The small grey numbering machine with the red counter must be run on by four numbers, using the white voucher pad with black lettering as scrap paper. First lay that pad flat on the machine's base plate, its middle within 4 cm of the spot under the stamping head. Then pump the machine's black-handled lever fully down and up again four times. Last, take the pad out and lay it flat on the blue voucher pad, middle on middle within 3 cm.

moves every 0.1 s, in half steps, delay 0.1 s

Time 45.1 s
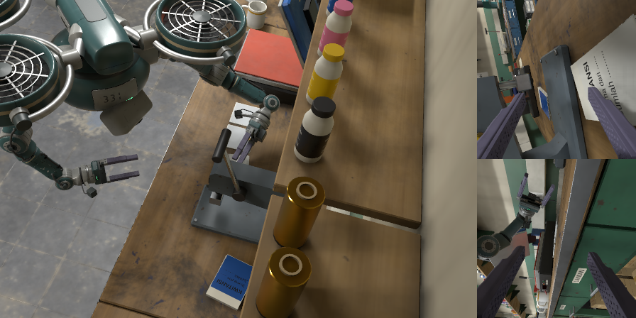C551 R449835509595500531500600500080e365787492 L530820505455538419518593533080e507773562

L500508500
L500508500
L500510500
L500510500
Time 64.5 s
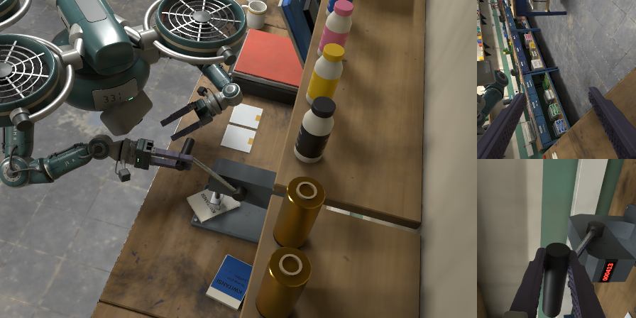C551 R494761456599507493493600502026e383769448 L473796514416538460534593517080e490771583

R475562500493502471500
R482554497495502480500
R491538496498502491500
R500520494501502502500
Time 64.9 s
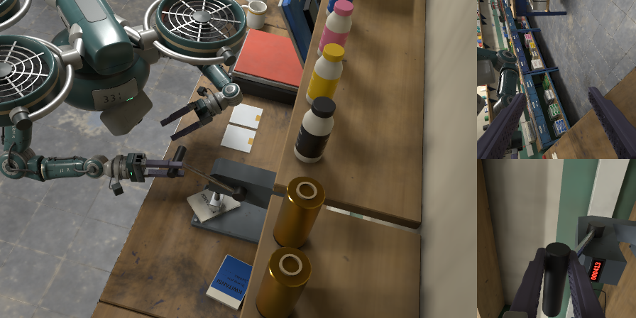C551 R489769458599485493515599496026e374782466 L473796514416538460534593517080e490771583

R506506491504502516500
R513490489508502527500
R524470486509500535500
R531462485510500540500
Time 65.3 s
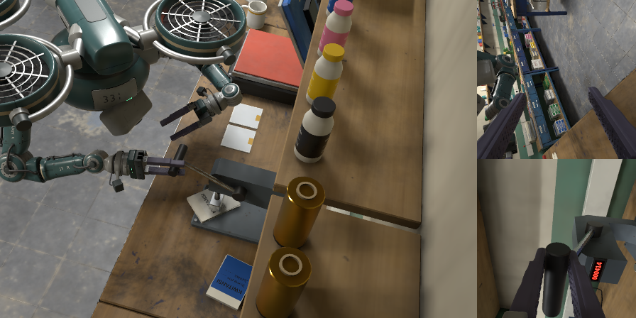C551 R490766457600496493504600499026e375779461 L472797515416537460533593517080e490771583

R536462482510502542500e567416418
R540462481512502542500
R542466482510502542500
R544470480510502542500
